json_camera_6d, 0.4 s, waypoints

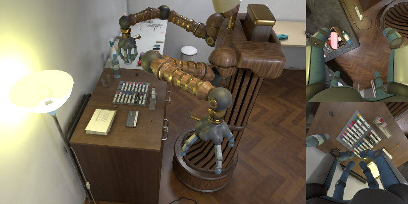R -185 -322 1708, 0 74 67, -16 66 -73, 30, tips 0 -25 179, 25 0 179, 0 25 179, -25 0 179. L 236 200 985, 1 74 67, -21 -65 73, 195, tips 0 110 179, 110 0 179, 0 -110 179, -110 0 179. Base. Camera 2062, 0 -74 -67
{"right": {"position": [-0.185, -0.322, 1.708], "rotation": [0.988, 0.102, -0.118, -0.156, 0.660, -0.735], "gripper": 0.030, "thumb": [0.000, -0.025, 0.179], "index": [0.025, 0.000, 0.179], "middle": [0.000, 0.025, 0.179], "ring": [-0.025, 0.000, 0.179]}, "left": {"position": [0.236, 0.200, 0.985], "rotation": [-0.978, 0.142, -0.150, -0.206, -0.653, 0.729], "gripper": 0.195, "thumb": [0.000, 0.110, 0.179], "index": [0.110, 0.000, 0.179], "middle": [0.000, -0.110, 0.179], "ring": [-0.110, 0.000, 0.179]}, "base": [0.000, 0.000, 0.000]}

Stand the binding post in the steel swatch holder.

{"right": {"position": [-0.204, -0.276, 1.707], "rotation": [0.830, 0.373, -0.416, -0.558, 0.556, -0.615], "gripper": 0.030, "thumb": [0.000, -0.025, 0.179], "index": [0.025, 0.000, 0.179], "middle": [0.000, 0.025, 0.179], "ring": [-0.025, 0.000, 0.179]}, "left": {"position": [0.235, 0.201, 0.985], "rotation": [-0.979, 0.141, -0.150, -0.206, -0.653, 0.729], "gripper": 0.195, "thumb": [0.000, 0.110, 0.179], "index": [0.110, 0.000, 0.179], "middle": [0.000, -0.110, 0.179], "ring": [-0.110, 0.000, 0.179]}, "base": [0.000, 0.000, 0.000]}
